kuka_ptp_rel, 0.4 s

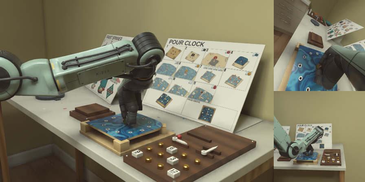R joints 1 26 77 38 -101 -80, 619 111 859, -1 0 -100, 4 100 0, 7, tips 22 37 128, 24 74 130, 8 52 86, -13 48 76. Torso joints 677. Camera 396 -686 1164, 29 93 -24, 95 -30 0

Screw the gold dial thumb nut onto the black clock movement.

PTP_REL {A1 -1.69, A2 -10.91, A3 16.42, A4 -10.35, A5 15.43, A6 32.85}
GRIP(0.0)
SET_index({index_x 0.1, index_y -1.0, index_z -0.4})
SET_middle({middle_x 0.5, middle_y 0.0, middle_z -5.3})
SET_ring({ring_x 0.0, ring_y 1.1, ring_z -4.1})
